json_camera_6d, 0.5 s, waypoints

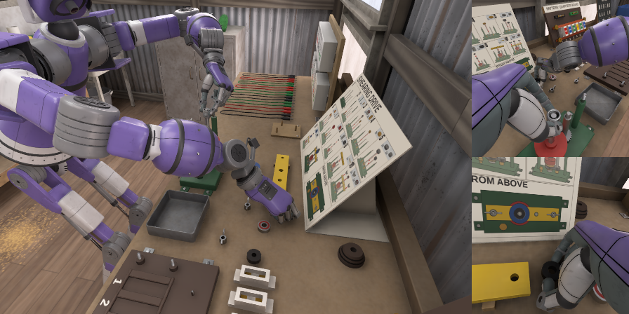R 118 147 715, 22 62 76, 77 37 -53, 15, tips 17 25 106, 17 67 108, 6 44 74, -10 40 66. L -81 -136 779, -38 91 13, -74 -39 54, 8, tips 16 -31 124, 15 -63 125, 7 -45 63, -10 -43 56. Base. Camera 529, 0 -82 -58
{"right": {"position": [0.118, 0.147, 0.715], "rotation": [0.604, -0.695, 0.391, 0.766, 0.370, -0.526], "gripper": 0.015, "thumb": [0.017, 0.025, 0.106], "index": [0.017, 0.067, 0.108], "middle": [0.006, 0.044, 0.074], "ring": [-0.010, 0.040, 0.066]}, "left": {"position": [-0.081, -0.136, 0.779], "rotation": [-0.546, -0.111, -0.830, -0.744, -0.391, 0.542], "gripper": 0.008, "thumb": [0.016, -0.031, 0.124], "index": [0.015, -0.063, 0.125], "middle": [0.007, -0.045, 0.063], "ring": [-0.010, -0.043, 0.056]}, "base": [0.000, 0.000, 0.000]}

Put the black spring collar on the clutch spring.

{"right": {"position": [0.118, 0.149, 0.717], "rotation": [0.604, -0.695, 0.391, 0.766, 0.370, -0.526], "gripper": 0.011, "thumb": [0.016, 0.028, 0.105], "index": [0.018, 0.062, 0.105], "middle": [0.006, 0.044, 0.071], "ring": [-0.010, 0.040, 0.063]}, "left": {"position": [-0.082, -0.088, 0.813], "rotation": [-0.546, -0.112, -0.830, -0.744, -0.390, 0.542], "gripper": 0.000, "thumb": [0.016, -0.042, 0.121], "index": [0.017, -0.052, 0.122], "middle": [0.007, -0.045, 0.063], "ring": [-0.010, -0.042, 0.056]}, "base": [0.000, 0.000, 0.000]}
